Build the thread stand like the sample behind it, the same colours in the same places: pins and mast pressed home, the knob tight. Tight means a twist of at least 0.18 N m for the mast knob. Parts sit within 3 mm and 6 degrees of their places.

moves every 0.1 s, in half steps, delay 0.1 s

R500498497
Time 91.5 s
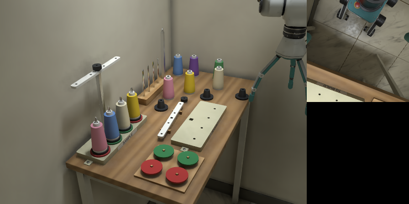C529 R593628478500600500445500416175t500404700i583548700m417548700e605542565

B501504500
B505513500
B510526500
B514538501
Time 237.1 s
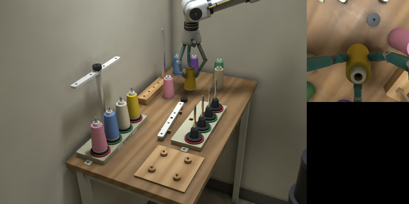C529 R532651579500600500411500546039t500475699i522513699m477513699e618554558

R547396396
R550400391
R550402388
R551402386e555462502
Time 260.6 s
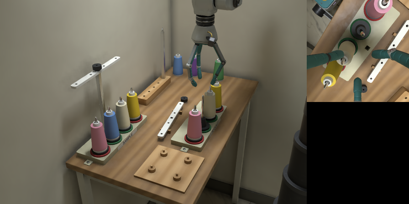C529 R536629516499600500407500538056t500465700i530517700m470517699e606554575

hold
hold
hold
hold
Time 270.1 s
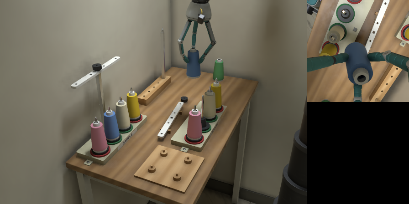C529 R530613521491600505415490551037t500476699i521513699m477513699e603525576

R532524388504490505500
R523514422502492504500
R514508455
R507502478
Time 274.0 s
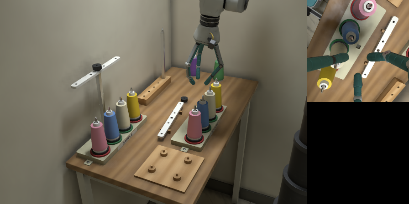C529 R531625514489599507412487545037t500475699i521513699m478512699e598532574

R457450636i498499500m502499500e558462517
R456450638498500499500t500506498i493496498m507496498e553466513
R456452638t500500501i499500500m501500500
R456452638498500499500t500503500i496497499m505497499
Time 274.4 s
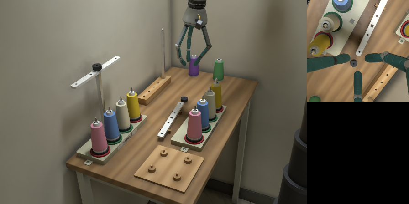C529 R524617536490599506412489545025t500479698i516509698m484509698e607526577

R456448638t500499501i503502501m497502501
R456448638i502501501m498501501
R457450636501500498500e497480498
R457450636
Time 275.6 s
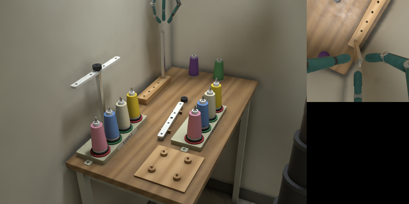C529 R504598601494600503412493546029t500479699i518511699m482511699e599520574

R498516516
hold
R501500498500500500500
hold
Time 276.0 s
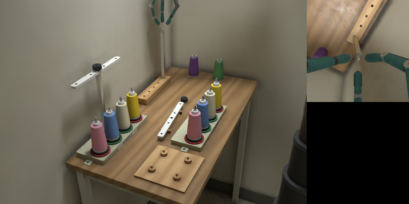C529 R503600604494600504412493546029t500479699i518511699m482511699e596522573

hold
hold
R501520496
R501548496
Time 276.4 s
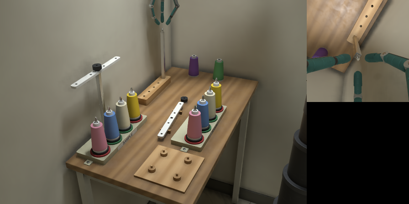C529 R503601604494600503412493546029t500479699i518511699m482511699e596522573

R501588496
R501614496e490554500
R501632496
R501634496
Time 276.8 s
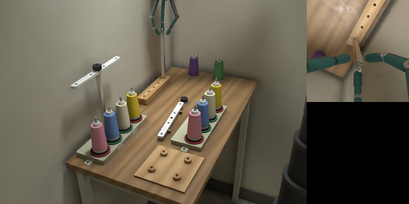C529 R503614604494600503412493546029t500479699i518511699m482511699e595528573

R502618497
R501594496t500502500i498499500m502499500
R502558497t500504500i496498500m504498500
Rt500504500i496498500m504498500
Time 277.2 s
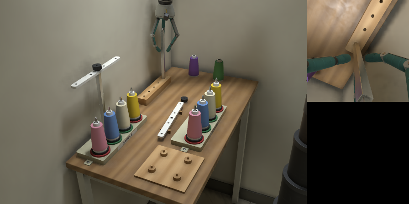C529 R503633604494600503412493546027t500480699i517510699m483510699e593537572

R502508497t500504500i496498500m504498500
Rt500504500i497498500m503498500
Rt500504499i495497498m505497498
Rt500501500i499499500m501499500
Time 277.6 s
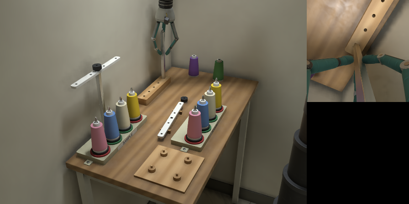C529 R503635604494600503412493546015t500486699i513507699m488507699e593539572

Rt500504500i500501500m500501500
Rt500503501i501501501m499501501
Rt500504500
Rt500504500
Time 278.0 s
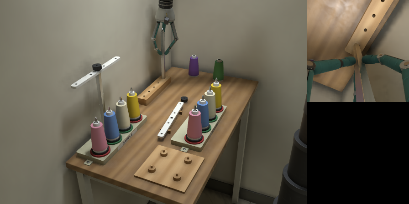C529 R503635604494600503412493546014t500490699i513508700m487508700e593539572

Rt500505500
hold
Rt500504500
Rt500503499i494497498m506497498
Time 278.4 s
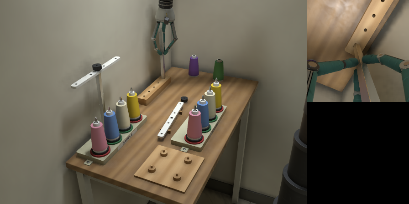C529 R503635604494600503412493546011t500495699i513508700m487508700e593539572

Rt500507497i488493496m512493496
Rt500499500i499500500m501500500
Rt500504499i495498498m506498498
Rt500509497i489495496m511495496
Rt500512495i484492493m516492493
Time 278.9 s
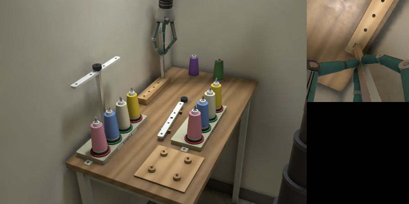C529 R503635604494600503412493546006t500498698i512506699m489506699e593539572

Rt500510496
Rt500508497m515491494
Rm515492494
hold
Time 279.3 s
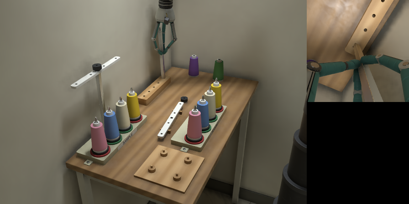C529 R503635604494600503412493546004t500499698i511506699m489505699e593539572

hold
R501482496
R501464496e502484501
R501440496e505470504
R503424487e511460506
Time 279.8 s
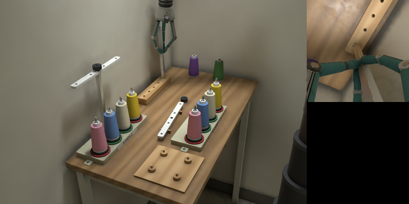C529 R503633604494600503412493546004t500499698i511506699m489505699e593539572

R512430456e526458512
R521446420i484494494m516493494
R533472386
R538490367
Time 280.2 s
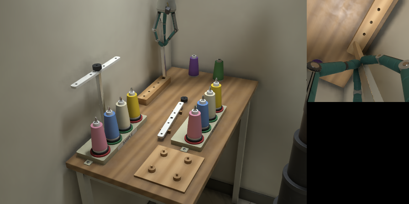C529 R506623595493600504412493546004t500499698i511506699m489506699e599531575

R540502357498500499500
R540506354
R541508352
R541508352
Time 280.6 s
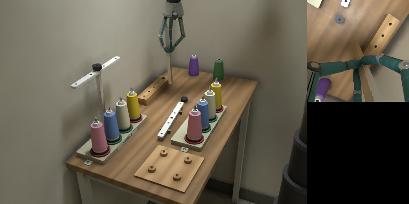C529 R512624573494600504412493546004t500499698i511506699m489506699e606530577

R541508352498500499500m517494494
R541508352
R540508351497500498500e487492497
R539508353e479494494
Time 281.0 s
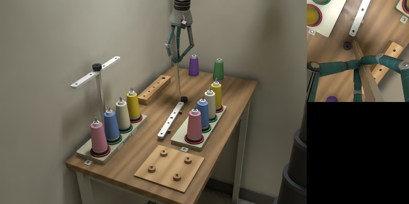C529 R518625553494600503412493546004t500500698i511506699m489506699e607531577

R538508360e472494494
R536508369e469504491
R534508385
R528506402498498499500
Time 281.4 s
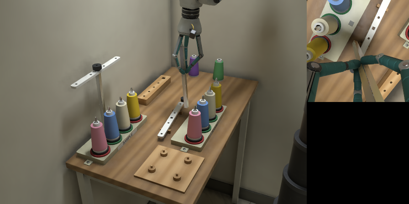C529 R524627529495600503412494546004t500500698i511506699m489506699e601530575

R522504423
R514502443
R510500465
R505498481t500507497i483495494m517494493
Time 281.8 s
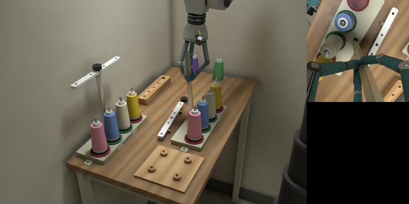C529 R527628519495600502411495546004t500500698i511506699m489506699e598532574

hold
hold
hold
R511500493505500509500
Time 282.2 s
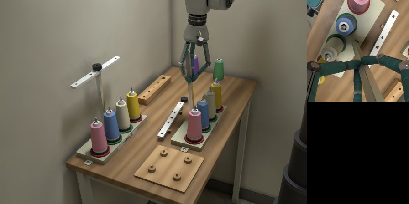C529 R527628518495600502411495546004t500500698i511506699m489506699e598532574

R517502491512502517500
R519502489511502519500
hold
hold
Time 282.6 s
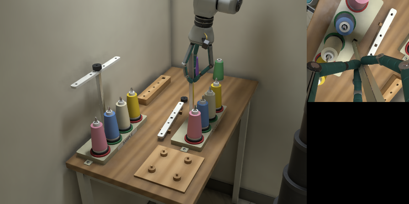C529 R529629517488599507412486546004t500500698i511506699m489506699e600533575

hold
hold
hold
hold
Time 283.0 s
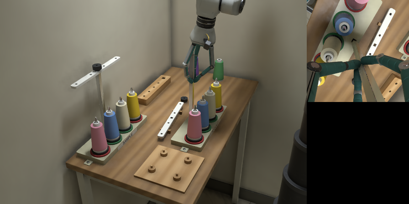C529 R529629517487599507412485546004t500500698i511506699m489506699e600534575

R502500494t500506498m518494493
R502504491
R502508491
R501510493
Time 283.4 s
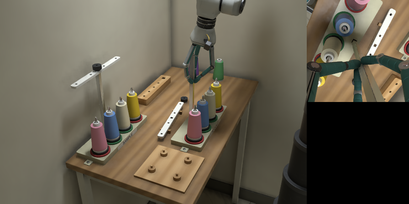C529 R529629517487599507412485546004t500500698i511506699m489506699e600534575

R501512496
R500514497
R500514497
R500514497
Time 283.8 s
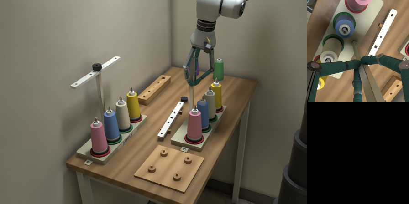C529 R529632517487599507412485546004t500500698i511506699m489506699e600536575

R501510496
R501506496
hold
hold
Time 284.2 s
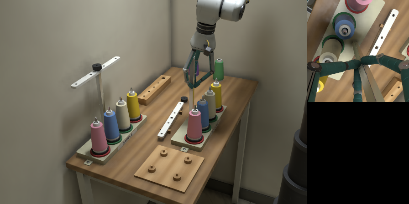C529 R529633516487599507412485546004t500500698i511506699m489506699e600537575

hold
R501504498e504498501
R500508500t500513495i474490489m527491488e504502501
R500512500t500519491i466486484m534487483e504506501
R502516497i466486483m535486482e506510502
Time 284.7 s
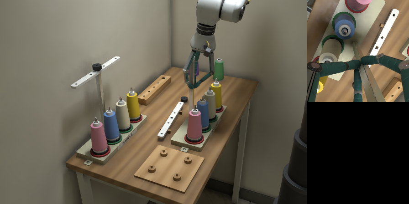C529 R529634517487599507412485546004t500501698i511506699m490507699e600537575

R506522495i465485483e504514501
R512526491m535485482e504514501
R513526493t500516493m534485484e503514500
Re504512501
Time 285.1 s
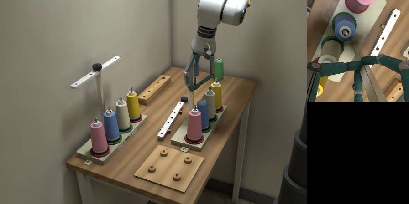C529 R530637516486599507412484546002t500506695i508504698m493505697e600539575

Rt500516492i472484485m528483485
Ri471484485m529483485
R500498497t500490505i501502502m498501502
Ri498503502m501502502
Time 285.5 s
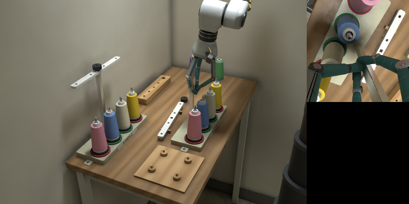C529 R531640516487599507412485546001t500509693i506499697m494499697e599540574

Ri498504502m502503502
Rt500490504i494502501
Ri493501500m507501500
R502494497t500497501i492501497m508501497
R508486493i491501497m509501497
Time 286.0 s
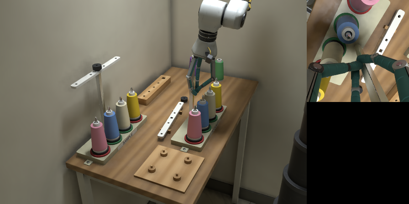C529 R530639516486599507412485546001t500504697i509498701m491499701e599540574

R513474490m509501497
R513456490
R511434493500498497500
R504408495498498496500
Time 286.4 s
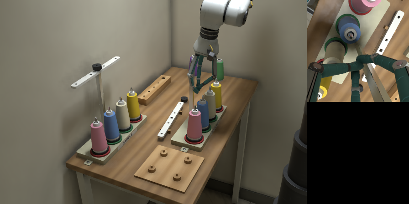C529 R532636515486599507412485546002t500505696i508499700m491499700e600538575

R501386496496498495500
R500372497498498493500e513410500
R497366498498496493500
R489368501497496490500
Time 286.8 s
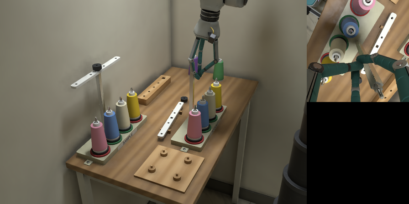C529 R532618515489599505412487545002t500505696i508499700m491499700e602524575

R476382504496494489500t500496502i492501498m508501498
R461412511494494488500t500487503i500506499m500505499
R456444514496494489500t500473504i511512500m489512500
R465472509t500466503i517516500m484515500
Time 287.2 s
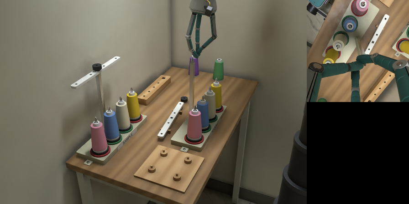C529 R529601516494600503410493543001t500502697i510500699m490500699e601515573

R482488504498498496500m485511500
Rm492505500
hold
hold
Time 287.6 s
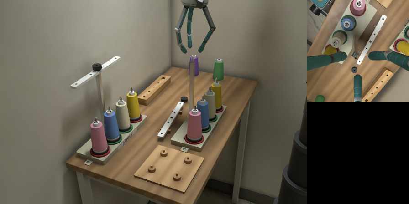C529 R526599518496600502409496541046t500471699i525514700m475515700e599515573

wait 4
R500500497
hold
hold
hold
R488480499
